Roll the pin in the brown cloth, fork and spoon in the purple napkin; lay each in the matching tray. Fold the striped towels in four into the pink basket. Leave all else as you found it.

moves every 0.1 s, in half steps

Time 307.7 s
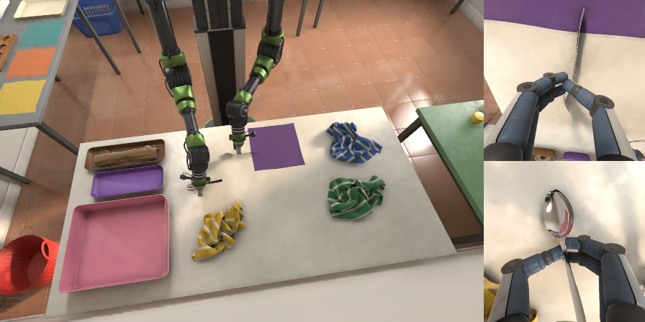C564 R450760344491599509502491600000t500495629i512504631m488504631e433674435 L492751391494600505514506401000t500505644i512497646m488496646e531682483

Rm500500499 Lt500499500i500501500m500501500
hold
Rm500499499
Rt500502499i500498499m500498499
L500498502500500498500
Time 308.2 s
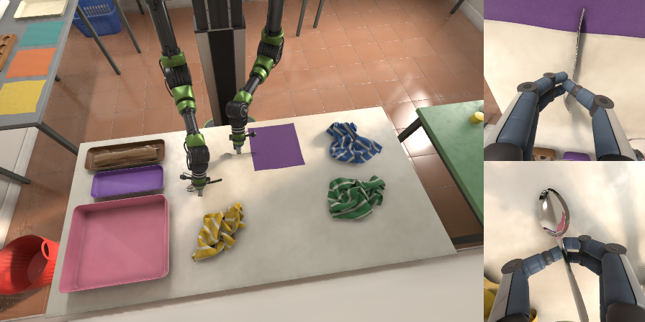C564 R450760344491599509502491600000t500495629i512504631m488504630e433674435 L492751391494600505514506401000t500505645i512496646m488496646e531682483

L502500500500498496500
Rt500501499 L502500498497498494500t500501500i500499500m500499500
L504502498497498494500t500503500i500496500m500497500
L506502495497498494500t500509501i500491500m500491500
L508504495499498494500t500505501i500495500m500495500
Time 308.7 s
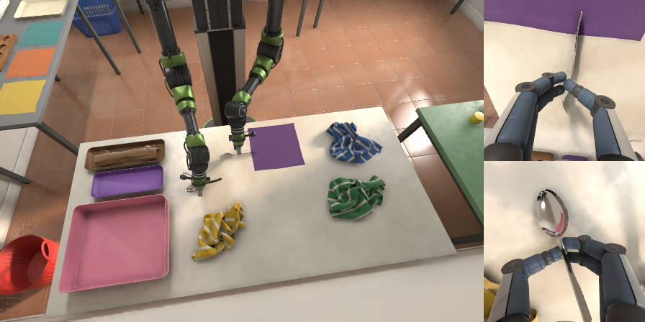C564 R450760344491599509502491600000t500495629i512504631m488504630e433674435 L493752391497600504515504401000t500508645i512493646m488493646e531682482

L507506493t500509501i500491501m500491501
L507510493502498498500t500504500i500495500m500495500
L509516493t500506500i500493500m500494500
L509520493504498500500t500503500i500496500
L508522495506500499500t500503500i500496500m500496500
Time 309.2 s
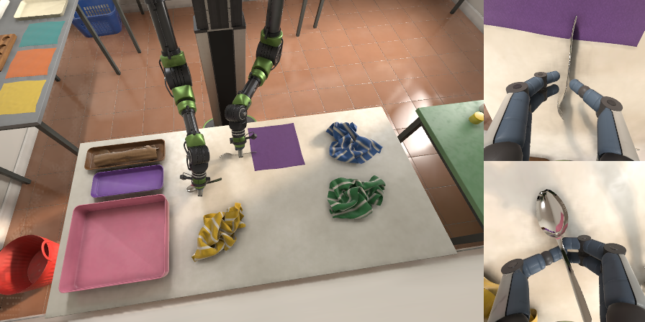C564 R450760344491599509502491600000t500495629i512504631m488504630e433674435 L495755389499600505516505401016t500517645i512484646m488484646e530682480

L506518495506500501500t500502500i500498500
hold
hold
hold
hold
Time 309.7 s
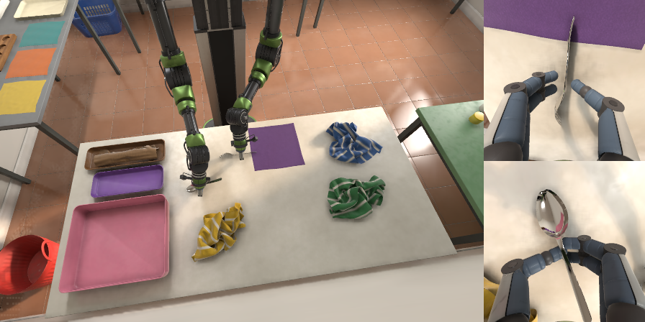C564 R450760344491599509502491600000t500495629i512504631m488504630e433674435 L495757388498600508516508402020t500519646i512482646m488482646e529681478

L500500502
L500502502
L500504502
L500506500500502500500
L500508500
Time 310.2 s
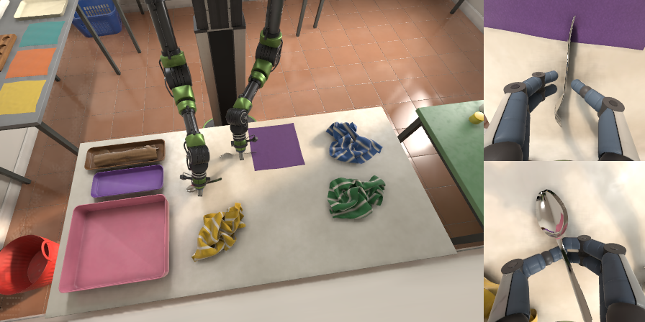C564 R450760344491599509502491600000t500495629i512504631m488504630e433674435 L495758388498600508516508402020t500519646i512482646m488482646e529681478

L500508500
L500508502500502498500
L500508502
L498508502
hold
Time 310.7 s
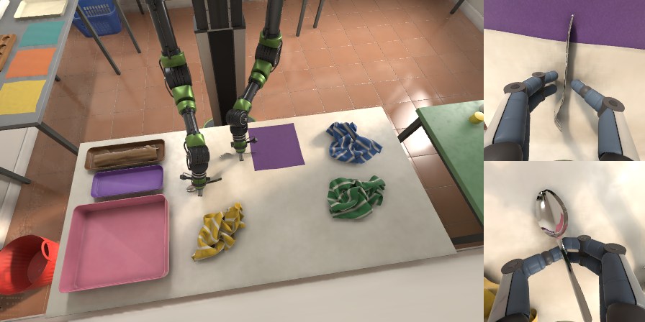C564 R450760344491599509502491600000t500495629i512504631m488504630e433674435 L495760388499600508515508401020t500519645i512482646m488482646e529681477

hold
L500498502
hold
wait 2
Lt500501500
hold
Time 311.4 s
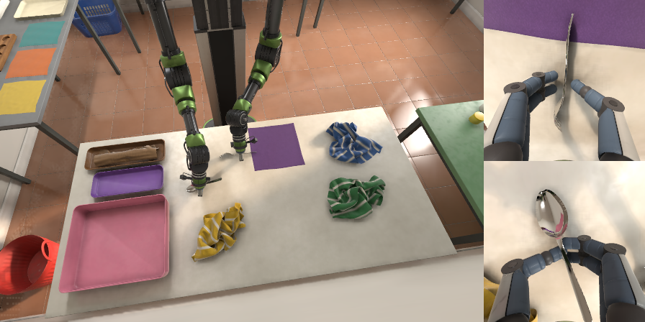C564 R450760344491599509502491600000t500495629i512504631m488504630e433674435 L495760388499600508515508401020t500519645i512482646m488482646e529681477

Lt500499500
Lt500496498i500503499m500502499
Lt500499500i500501500m500499500
Lt500497499i500503499m500502499
Lt500495499i500505499m500505499
Lt500492497i500506498m500507498
Lt500501501i500499501m500499501
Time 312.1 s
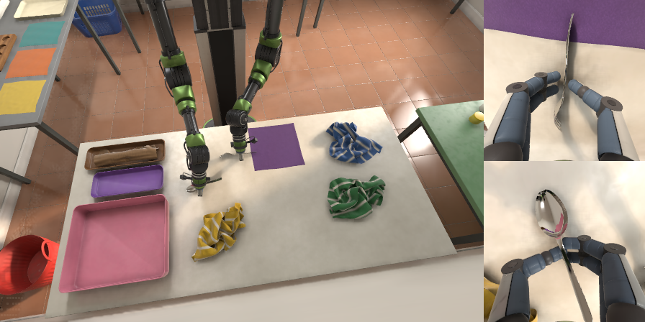C564 R450760344491599509502491600000t500495629i512504631m488504630e433674435 L495760388499600508515508401010t500513644i512487645m488486645e529681477

Lt500504502m500498502
Lt500505502i500497501
Lt500499500i500502500m500501500
Lt500499500i500501500m500501500
Lt500496499i500503499m500503499
Lt500501500i500499500m500501500
Lt500498499i500502499m500503499
Lt500501501i500499501m500499500
Lt500497500i500502500m500502500
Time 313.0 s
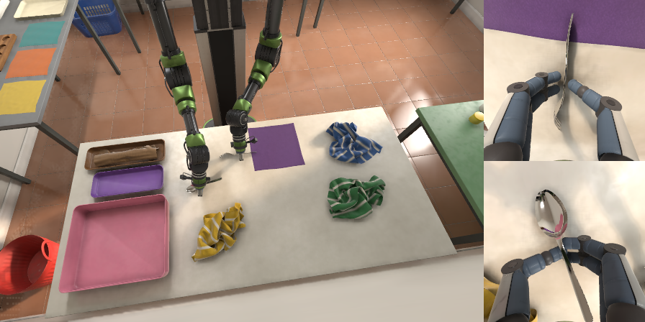C564 R450760344491599509502491600000t500495629i512504631m488504630e433674435 L495760388499600508515508401010t500514644i512487646m488486646e529681477

Lt500494498i500504499m500504499
Lt500491497i500507498m500507498
Lt500502501i500499501m500499501
Lt500501501i500500501m500499500
Lt500499500i500502500m500501500
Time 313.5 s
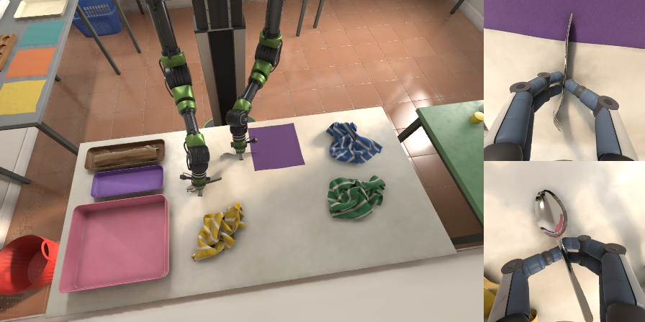C564 R450760344491599509502491600000t500495629i512504631m488504630e433674435 L495760388499600508515508401005t500511644i512489646m488489646e529681477

Lt500493497i500506498m500506498
Lt500501501i500501500m500499501
Lm500498501
Lt500499500i500502499m500501500
Lt500493497i500506498m500505498
